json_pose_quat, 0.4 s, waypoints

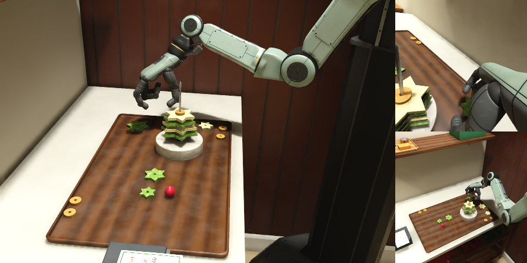R 398 -481 102, 10 18 -98, 86 -51 -1, 34, tips 20 19 135, 21 94 136, 8 52 89, -13 48 79. Base. Camera 1125 385 624, -64 -61 -47, -70 71 4
{"arm": {"position": [0.398, -0.481, 0.102], "rotation": [0.056, -0.865, -0.491, -0.090], "gripper": 0.034, "thumb": [0.020, 0.019, 0.135], "index": [0.021, 0.094, 0.136], "middle": [0.008, 0.052, 0.089], "ring": [-0.013, 0.048, 0.079]}, "base": [0.000, 0.000, 0.000]}

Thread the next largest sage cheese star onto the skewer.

{"arm": {"position": [0.415, -0.555, 0.030], "rotation": [0.048, -0.834, -0.545, -0.071], "gripper": 0.035, "index": [0.021, 0.094, 0.137], "ring": [-0.014, 0.048, 0.079]}}
